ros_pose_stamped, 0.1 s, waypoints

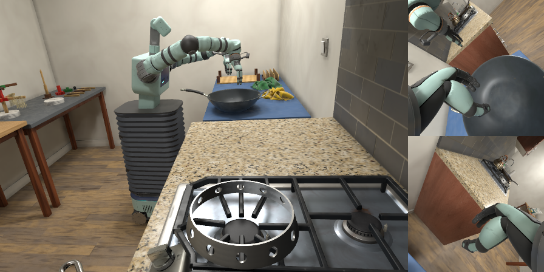R 596 -201 236, 0 -1 -100, 15 -99 0, 40, tips 12 13 104, 17 65 105, 3 66 105. L 510 123 234, 0 0 -100, -36 93 0, 40, tips 13 -13 104, 18 -65 105, 3 -65 105. Base. Camera 650 -1709 547, -17 91 -38, 99 15 -7
right_pose: {position: {x: 0.5962, y: -0.2009, z: 0.2361}, orientation: {x: 0.997, y: 0.076, z: -0.001, w: 0.002}}
right_gripper: {position: 0.0398}
right_thumb: {thumb_x: 0.0121, thumb_y: 0.0133, thumb_z: 0.1042}
right_index: {index_x: 0.0174, index_y: 0.0654, index_z: 0.1054}
right_middle: {middle_x: 0.0029, middle_y: 0.0660, middle_z: 0.1048}
left_pose: {position: {x: 0.5105, y: 0.1231, z: 0.2344}, orientation: {x: 0.182, y: -0.983, z: -0.001, w: 0.001}}
left_gripper: {position: 0.0399}
left_thumb: {thumb_x: 0.0127, thumb_y: -0.0129, thumb_z: 0.1039}
left_index: {index_x: 0.0178, index_y: -0.0655, index_z: 0.1051}
left_middle: {middle_x: 0.0031, middle_y: -0.0654, middle_z: 0.1052}
base: {forward: 0.0000, left: 0.0000, turn_left: 0.000}

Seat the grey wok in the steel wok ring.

right_pose: {position: {x: 0.5958, y: -0.2015, z: 0.2364}, orientation: {x: 0.997, y: 0.079, z: 0.001, w: 0.001}}
right_thumb: {thumb_x: 0.0122, thumb_y: 0.0130, thumb_z: 0.1042}
right_middle: {middle_x: 0.0030, middle_y: 0.0661, middle_z: 0.1048}
left_pose: {position: {x: 0.5101, y: 0.1223, z: 0.2348}, orientation: {x: 0.186, y: -0.983, z: 0.000, w: -0.001}}
left_thumb: {thumb_x: 0.0128, thumb_y: -0.0127, thumb_z: 0.1039}
left_index: {index_x: 0.0178, index_y: -0.0656, index_z: 0.1051}
left_middle: {middle_x: 0.0031, middle_y: -0.0650, middle_z: 0.1051}
base: {forward: -0.0016, left: 0.0151, turn_left: 0.001}
